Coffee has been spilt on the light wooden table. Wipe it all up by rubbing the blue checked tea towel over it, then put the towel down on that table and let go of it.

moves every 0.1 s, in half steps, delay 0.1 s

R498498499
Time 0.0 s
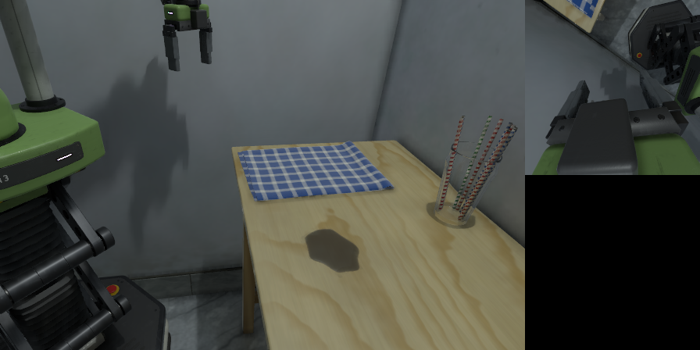C531 R459549454500600500441500419094e414464415

R512502493499498498500
R533510484496496493500
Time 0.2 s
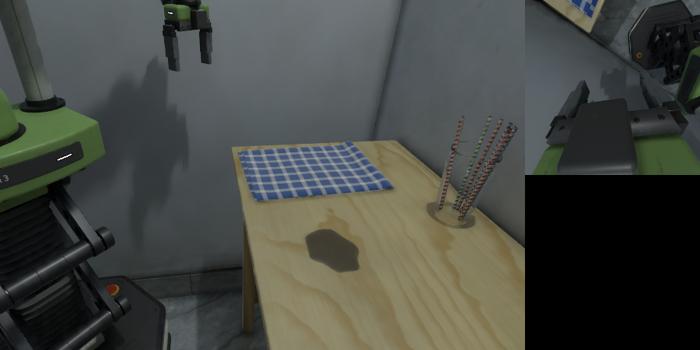C531 R460549454501600500442500419094e414464416

R561520473492494485500
R585528463489492478500
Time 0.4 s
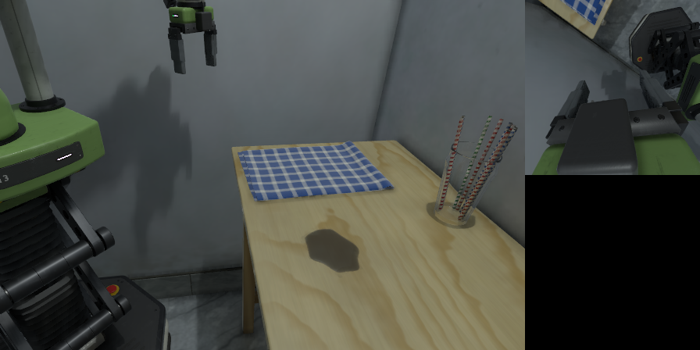C531 R467552451505600497443500418094e416466418

R599532459488490476500
R604534456488490476500
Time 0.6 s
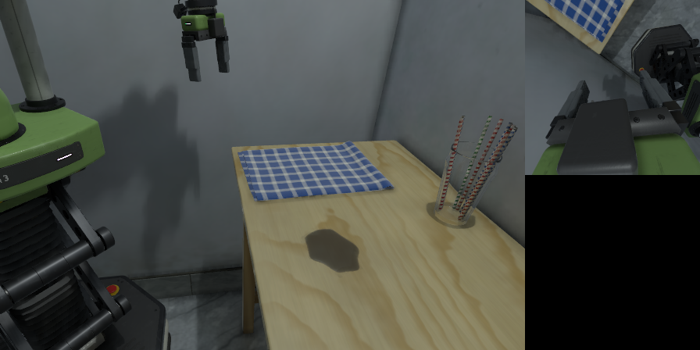C531 R477555447514599493446502416094e419470420

R605534457486490475500
R605532457487490473500
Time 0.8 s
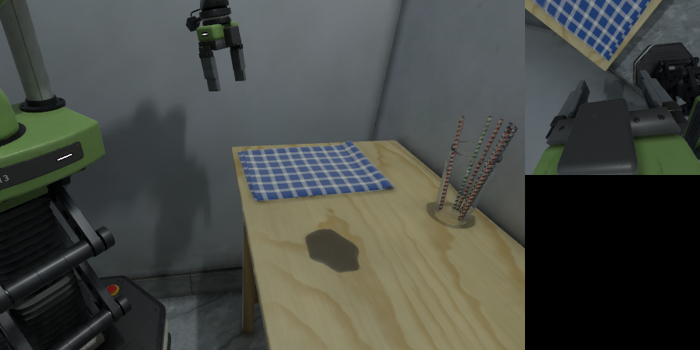C531 R488559443522597489450502414094e423475422

R605532459487490473500
R605532457487490473500
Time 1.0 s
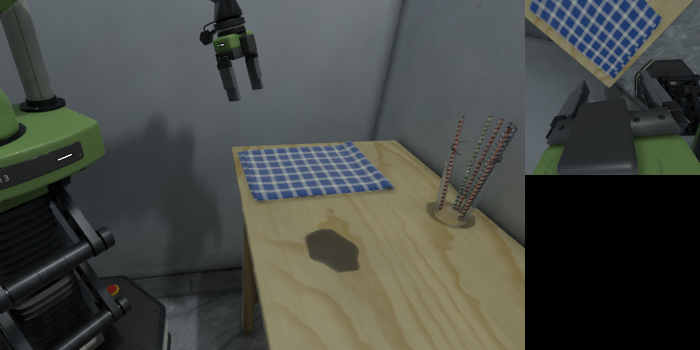C531 R500563439531594485453502412094e427480424

R603536458487490473500
R603540458489490474500
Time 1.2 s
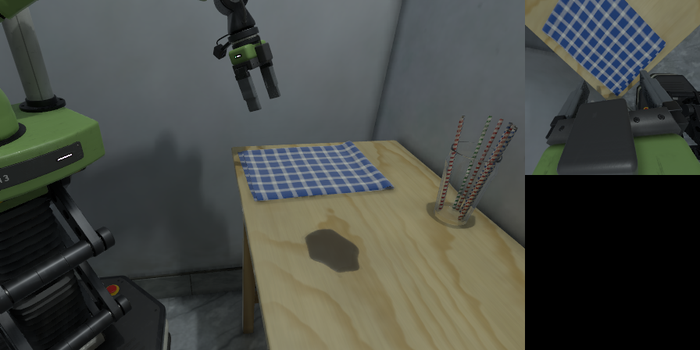C531 R511567434540590482456501410094e431487425

R598544463489490474500
R591548463489490474500
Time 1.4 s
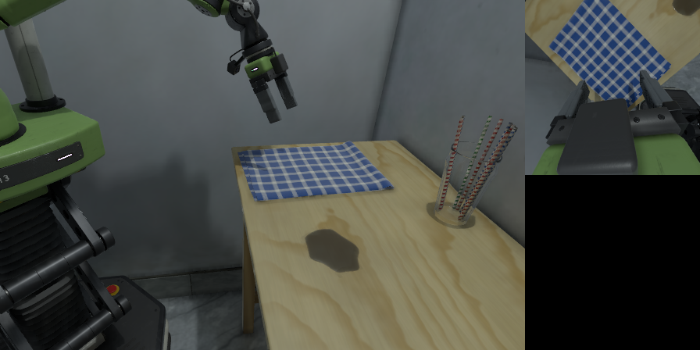C531 R522572430548585480460501409094e436495425

R573546470488490476500
R551538479491492481500
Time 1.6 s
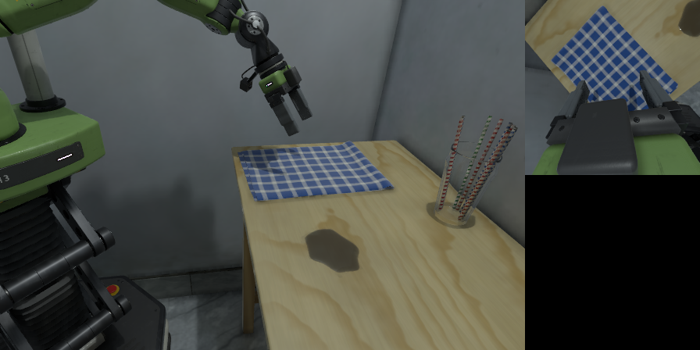C531 R530577427555580478463500407094e440503425

R528522489495494488500
R510508494
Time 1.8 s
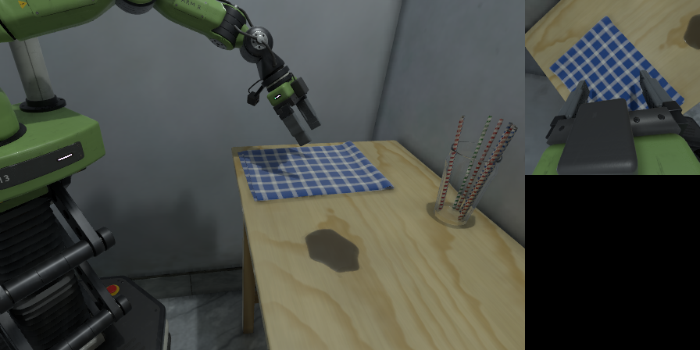C531 R534580426559577477465500406094e441507425

hold
R498496499501500498500
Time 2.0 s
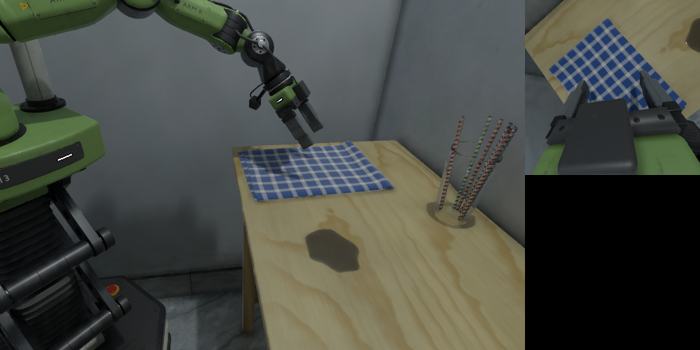C531 R534580426560577478465500406094e441508425

hold
hold
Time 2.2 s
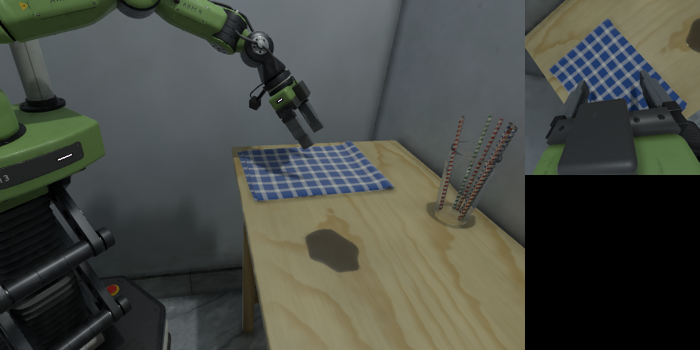C531 R534580426560577478465500406094e441508425

R498510501500492500500
R499530504500478500500
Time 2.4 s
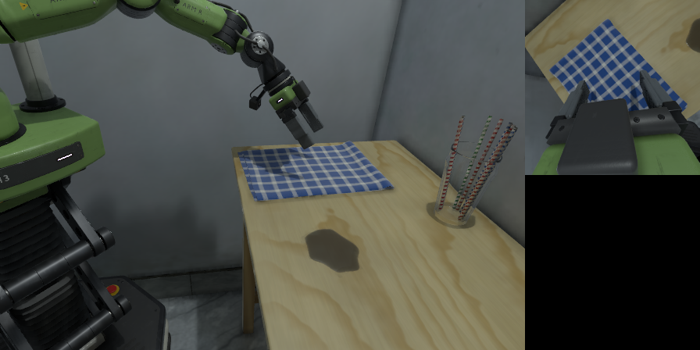C531 R534581426561577479467500406094e441508425

R500554506500468500500
R500570508500464500500
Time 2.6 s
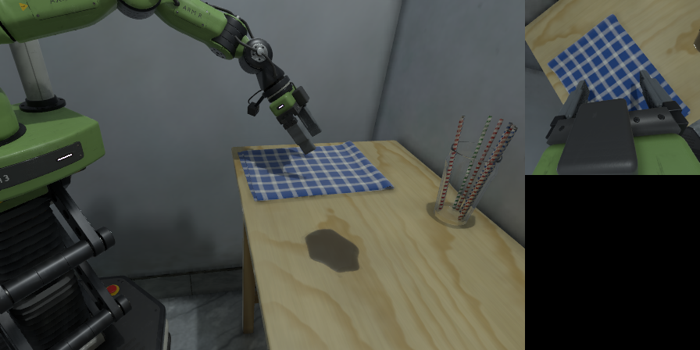C531 R535587426563577486478500402094e442509424

R497570510502464501500
R498558508502464499500
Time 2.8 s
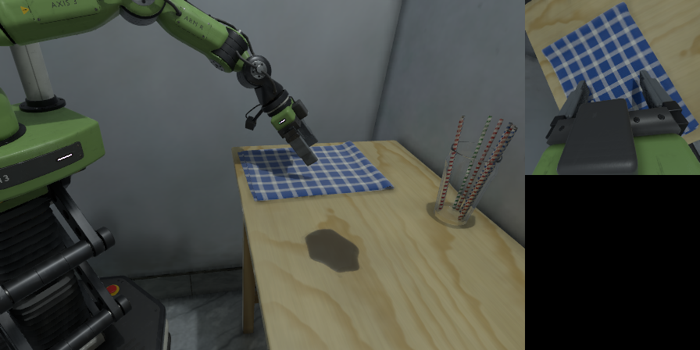C531 R535595427564577494491500400094e444512422

R496542505501472498500
R498530501
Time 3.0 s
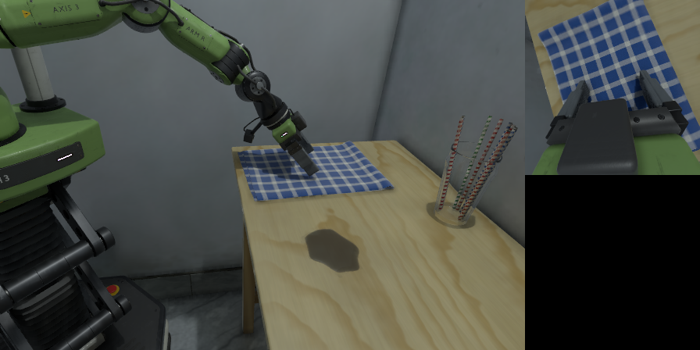C531 R535600428564576501502500400094e446515420

R498518501
hold
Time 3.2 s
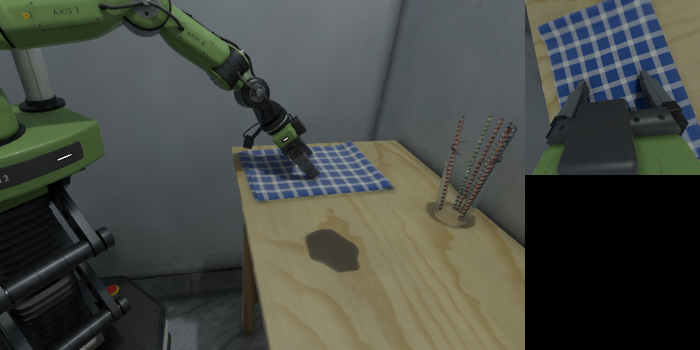C531 R535600428565576502503500400094e446515419

hold
hold
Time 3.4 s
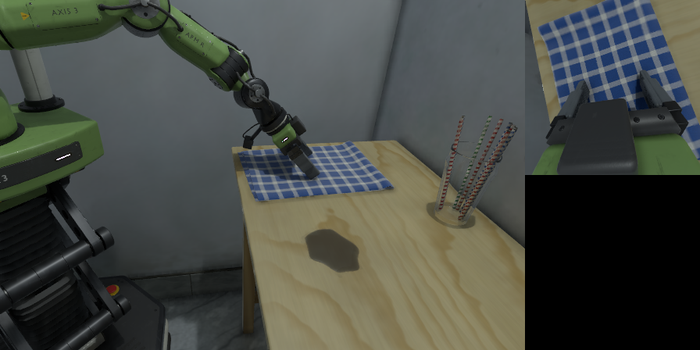C531 R535600428566575502503500400094e446516419

R496510499499500504490
R494506498499500504490
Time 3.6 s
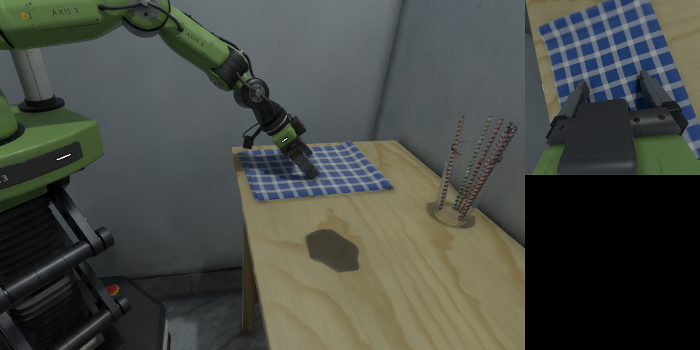C531 R535600428565576502503500400094e446515419

R497506497499500502490
R495506496
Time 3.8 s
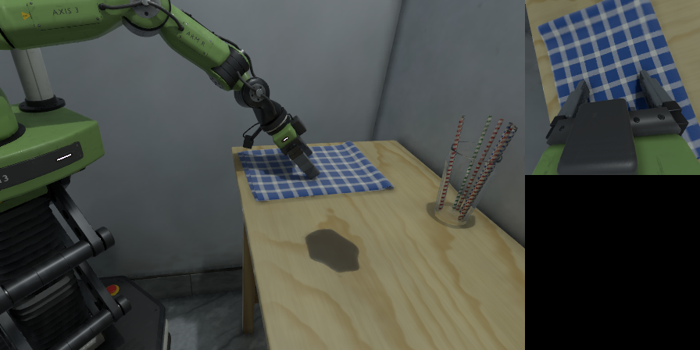C531 R535600428565576502504500400086e446515419

R495506495499500502500
R495506495499500504490
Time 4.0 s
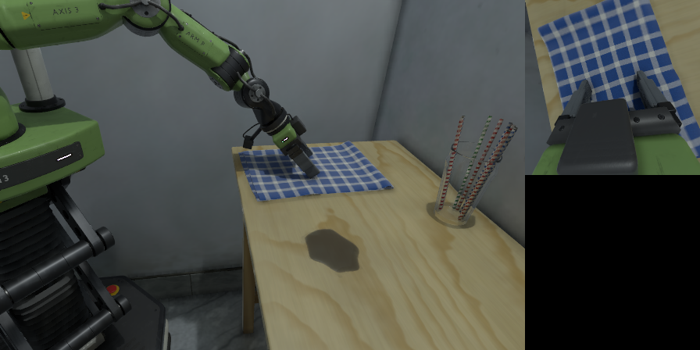C531 R535600428565576503504500400084e446515419

R495506495499500502490
R495506495499500502490
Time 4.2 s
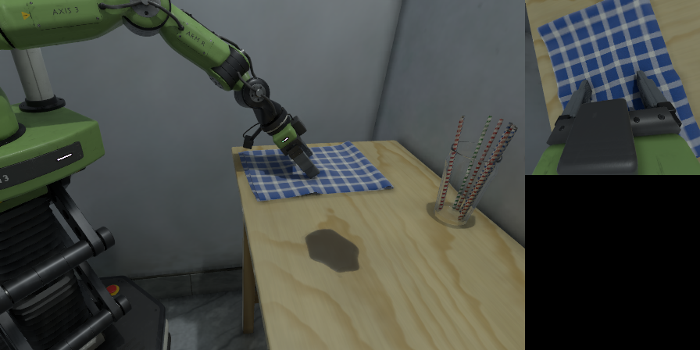C531 R535600428565576503504500400076e446515419

R495506495499500502490
R495506495499502502490e498508506
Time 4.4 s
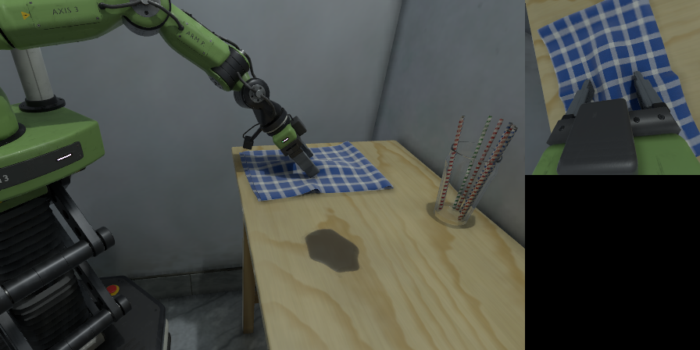C531 R535600427565576503504500400066e446515419

R495506496499502502490
R495506496499500502490
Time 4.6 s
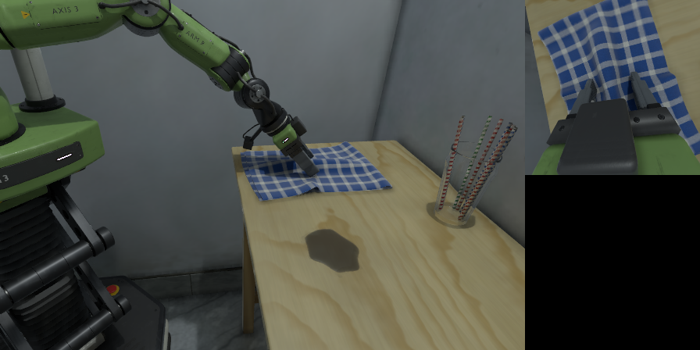C531 R535600427565576502504500400057e446515420

R496506499499500502490
R496506499499500502490
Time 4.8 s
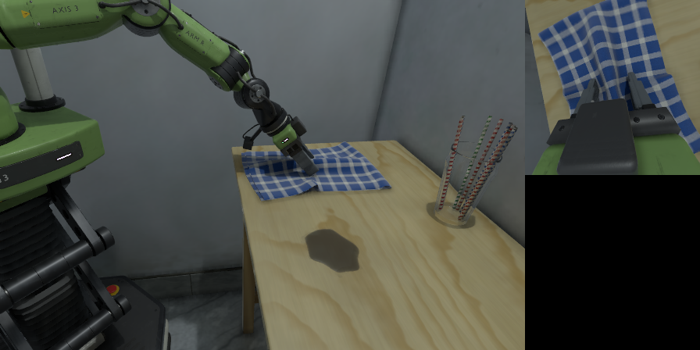C531 R535600427565576503504500400045e446515419

R496506499499500502490
R496506499499500502490
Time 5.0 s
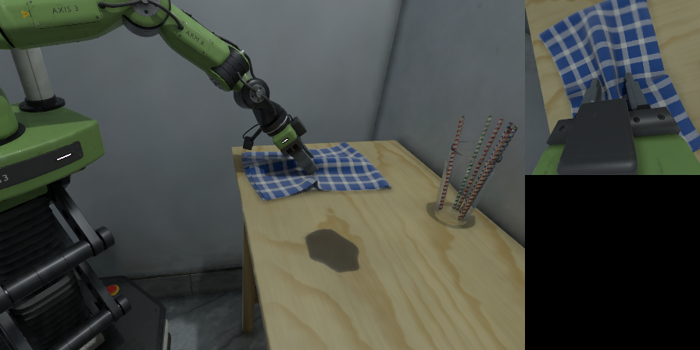C531 R535600427565576503504500400038e446515419

R496506499499502502490
R496506499499502502490
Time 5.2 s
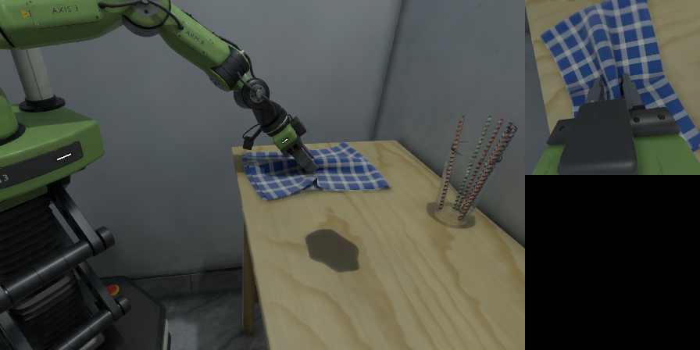C531 R535600427565576503504500400029e446515420

R495506496499500502490
R495506496499500504490
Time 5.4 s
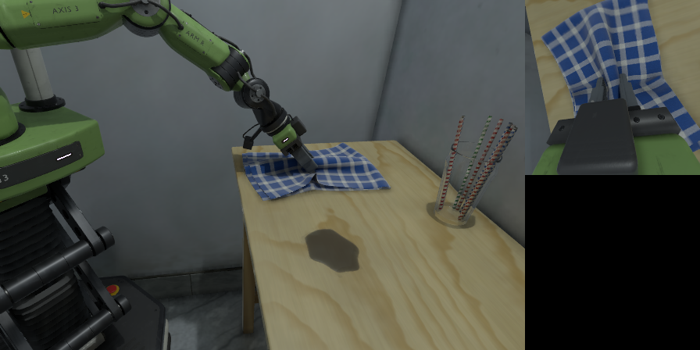C531 R535600427565576503504500400019e446515420

R495506495499502504490
R497506495499502502491
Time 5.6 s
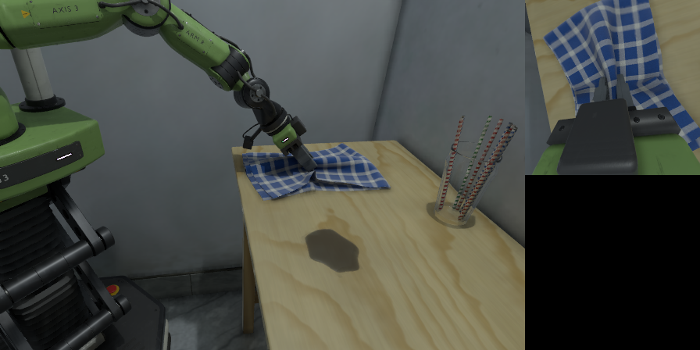C531 R535600427565576503504500400013e446515419

R497506495499502502493
R495506495499500502494
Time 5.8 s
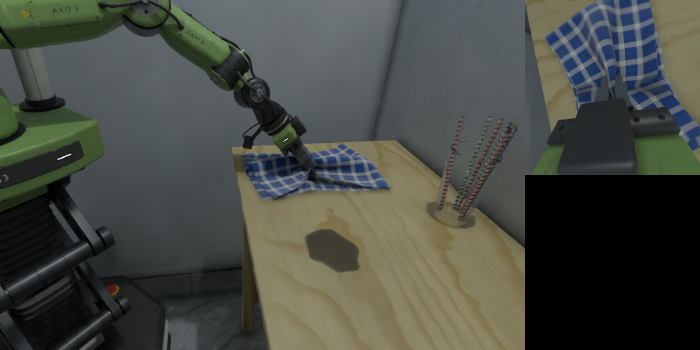C531 R535600427565576503504501400011e446515419

R495506495499500502495
R495506495498502501495
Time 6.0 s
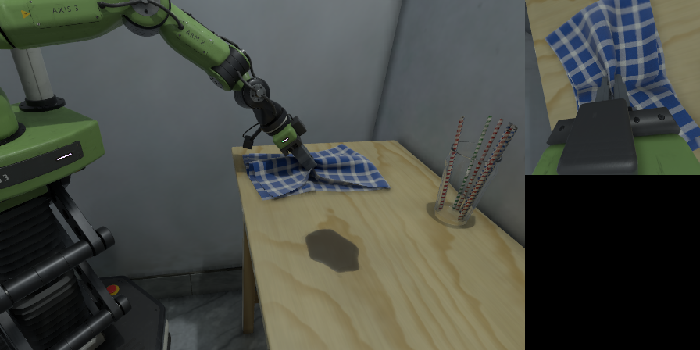C531 R535600427565576504504501400011e446515419

R497506495498502501495
hold
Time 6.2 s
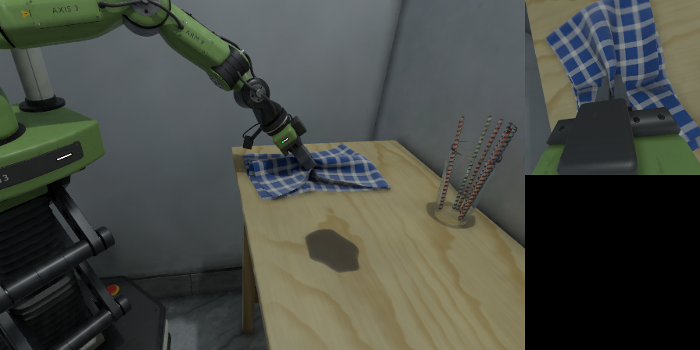C531 R535600427565576503504500400010e446515419

hold
hold
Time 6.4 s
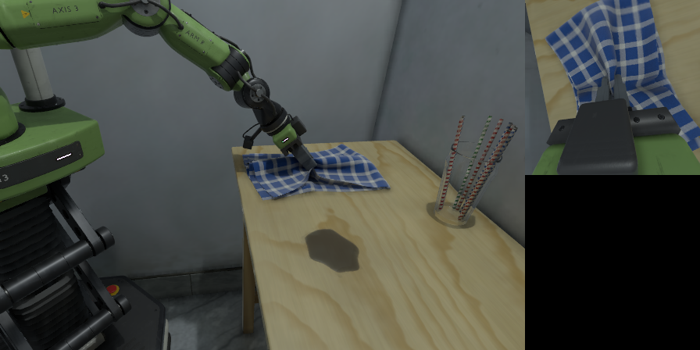C531 R535600427565576503504500400010e446515419

hold
R492504471
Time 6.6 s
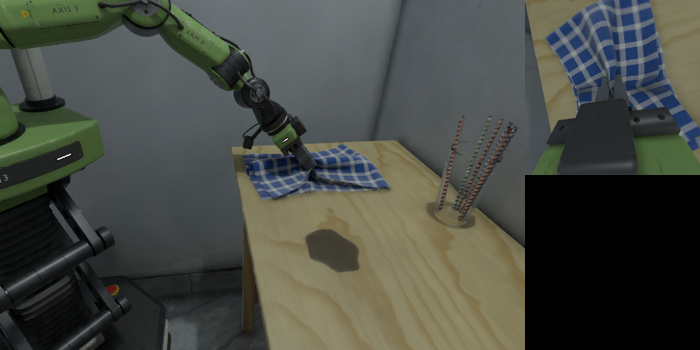C531 R535600427565576503504501400010e446515419

R488504445
R484504417
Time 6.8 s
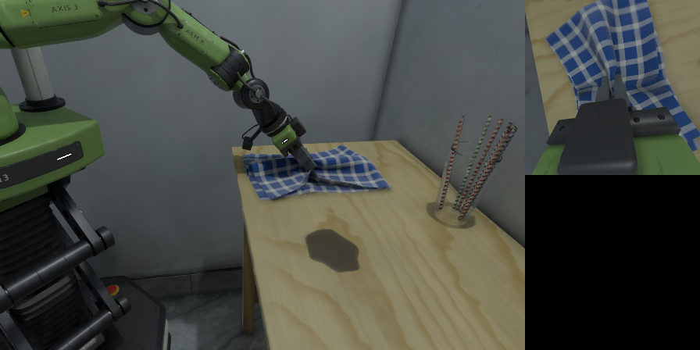C531 R534600423565576503504500400010e446513417

R481504403
R481504397
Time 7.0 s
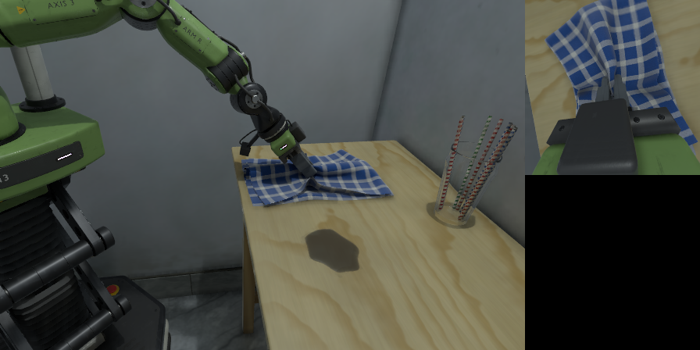C531 R533600413565576503504500400010e448510413

R481504397
R481504397
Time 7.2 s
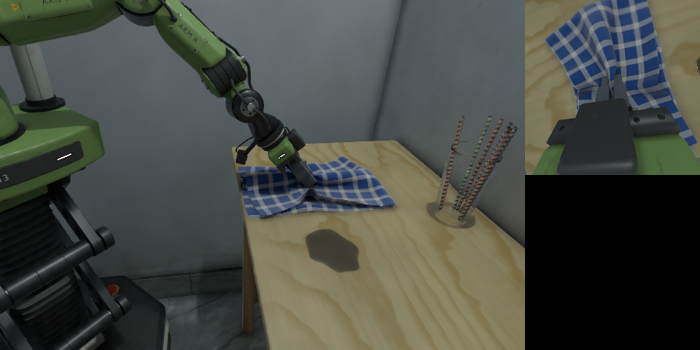C531 R531600403565576503504500400010e449508408

R479504397e511494447
R479504397e511500447
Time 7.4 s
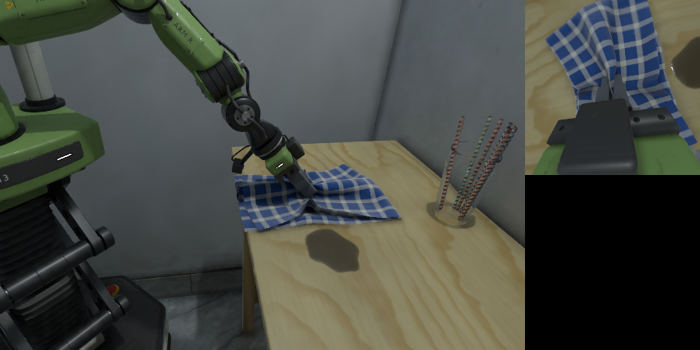C531 R529600393565576503504500400010e450507402

R479504397e509502444
R481504397
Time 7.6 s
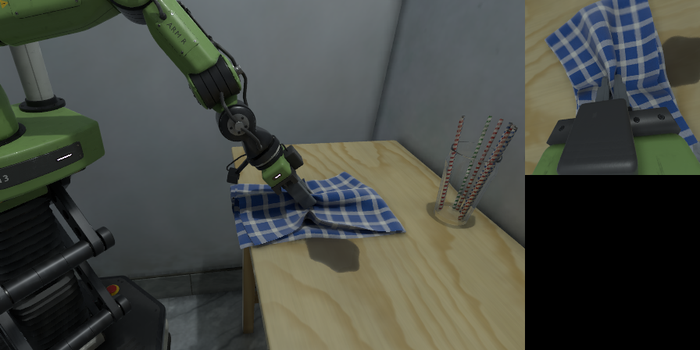C531 R527600380565576503504500400010e451506396

R481504395
R487504397
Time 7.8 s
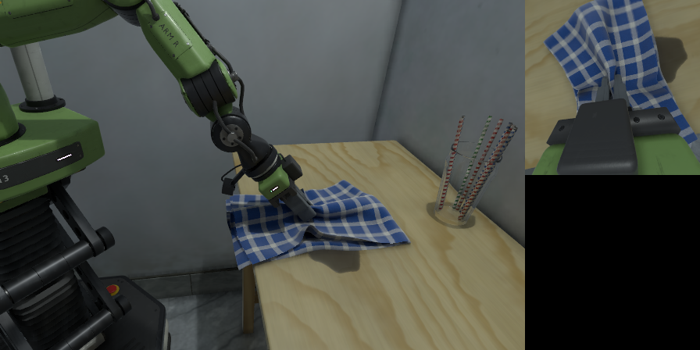C531 R526600370565576503504500400010e451506390

R493504396
R506504398
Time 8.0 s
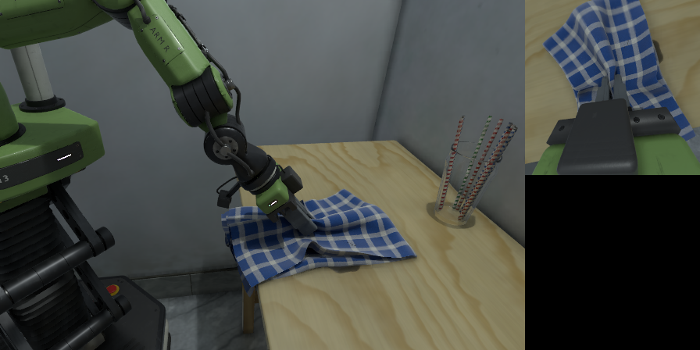C531 R526600363565576503504500400010e452508382

R516504399
R536504408
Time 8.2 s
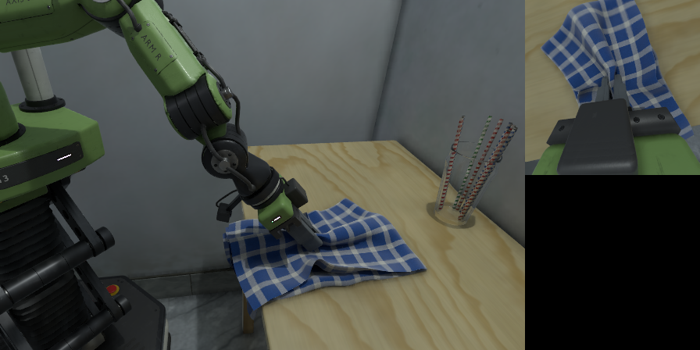C531 R529600350565576503504500400010e452511374

R556504426
R567504475
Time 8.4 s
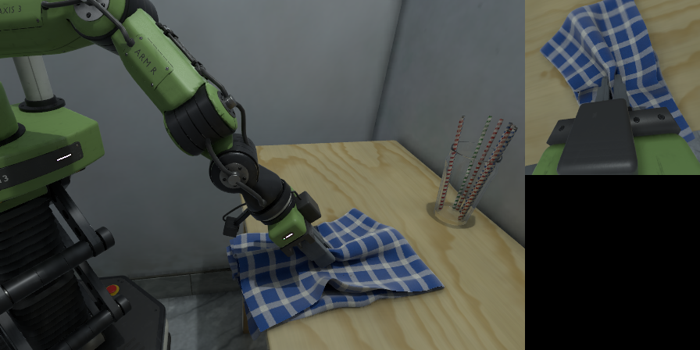C531 R534600345564577503504500400010e451517366

R567504521
R547502563
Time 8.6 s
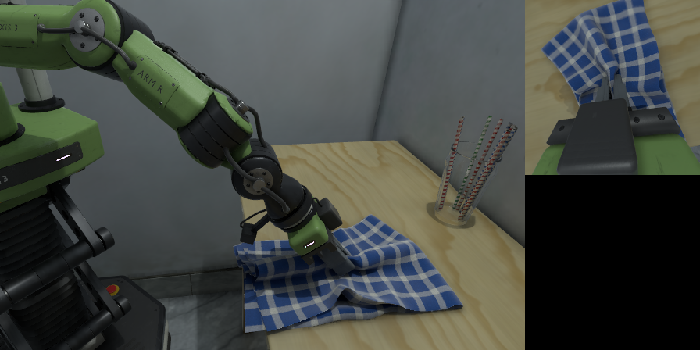C531 R541600346564577502504500400007e451524364

R519504588
R487504600
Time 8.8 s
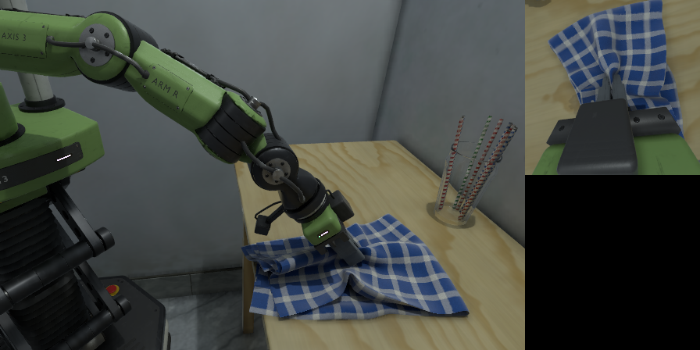C531 R543600357565576502504499400007e453524370

R458504590e508446589
R431504560
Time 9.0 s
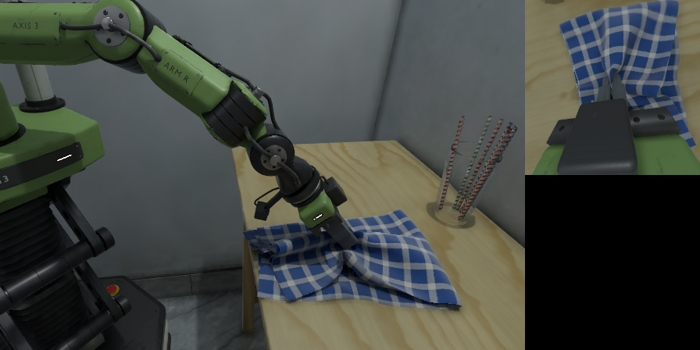C531 R539600365565576502504499400007e453517380

R419504521
R429504472
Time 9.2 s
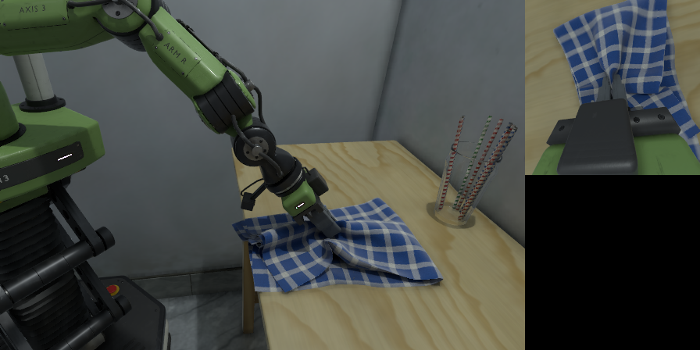C531 R533600367565576502504499400007e453511385

R451504430
R483504406
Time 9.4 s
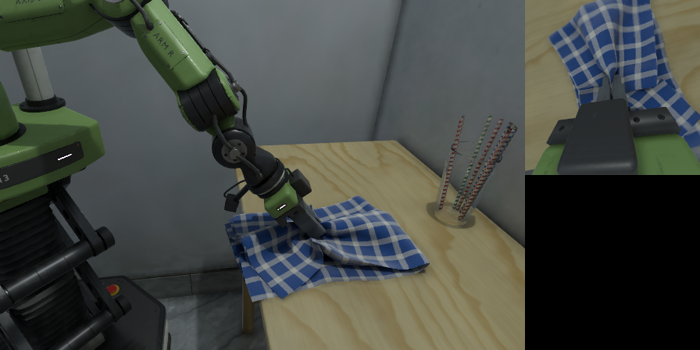C531 R528600361565576502504500400007e452509381

R511504401
R540504416
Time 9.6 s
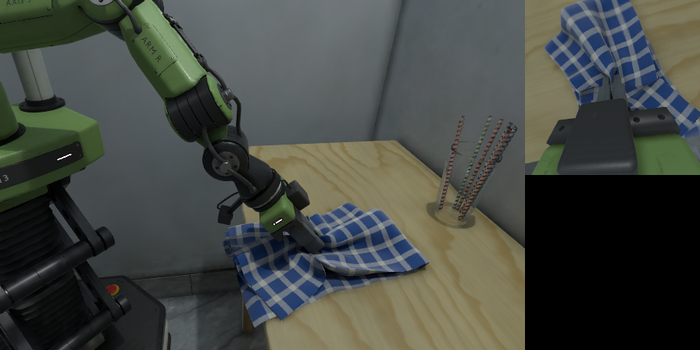C531 R529600351565576503504500400007e452512373

R561504438
R568504488
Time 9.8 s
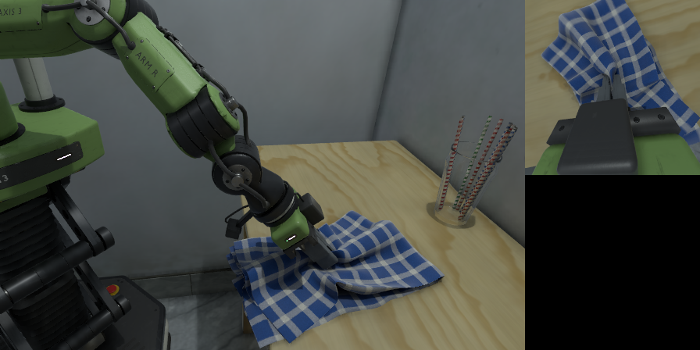C531 R535600345564576503504500400007e451519366

R561502536
R537502577
